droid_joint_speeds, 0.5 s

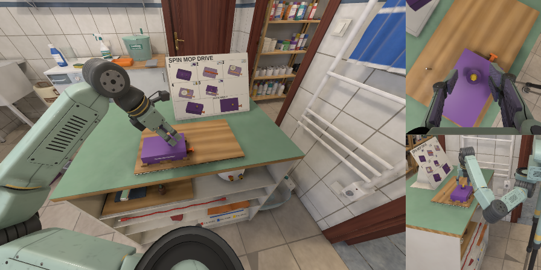R joints -73 89 53 122 66 96 7, 611 20 101, 21 -38 -90, -88 -47 -1, 57. Torso joints 578. Camera 237 -18 424, 72 -16 -68, -22 -98 0

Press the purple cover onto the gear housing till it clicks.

[-0.06, 0.31, -0.19, -0.28, -0.31, 0.10, 0.09, 0.26, 0.003]
